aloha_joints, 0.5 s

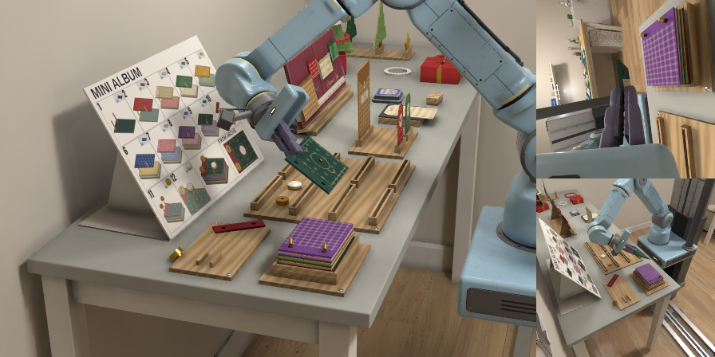R joints -10 38 8 92 8 114 71, 463 259 161, -68 59 -44, 57 4 -82, 3. Torso joints 418. Camera 22 1585 683, 32 -87 -38, -94 -34 -2
[-0.175, 0.656, 0.138, 1.603, 0.148, 1.994, 1.246, 0.04, 0.418]

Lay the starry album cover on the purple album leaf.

[-0.265, 0.863, 0.188, 1.526, 0.233, 2.130, 1.359, 0.00, 0.417]
